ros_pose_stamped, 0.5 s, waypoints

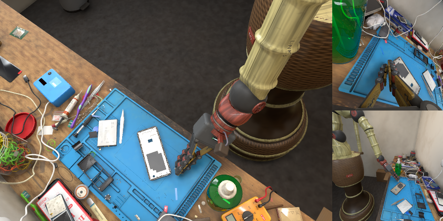R 497 411 792, 63 36 -69, 78 -36 52, 2. Camera 487 560 1475, 5 -44 -90, -99 10 -10
pose: {position: {x: 0.4972, y: 0.4112, z: 0.7915}, orientation: {x: 0.727, y: 0.564, z: 0.388, w: 0.055}}
gripper: {position: 0.0018}

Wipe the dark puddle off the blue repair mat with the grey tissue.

pose: {position: {x: 0.4795, y: 0.4140, z: 0.7908}, orientation: {x: 0.727, y: 0.564, z: 0.387, w: 0.055}}
gripper: {position: 0.0050}
